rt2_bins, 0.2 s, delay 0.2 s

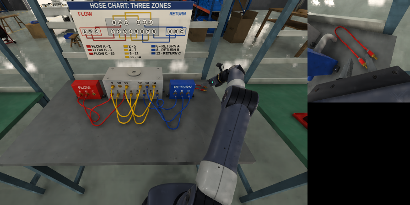R 759 -222 67, 55 40 -74, 59 -81 -1, 38. Base. Head 0 44. Camera 24 152 585, 72 0 -69, 0 -100 0

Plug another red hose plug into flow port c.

0 129 127 113 128 127 125 168 128 128 128 128 128
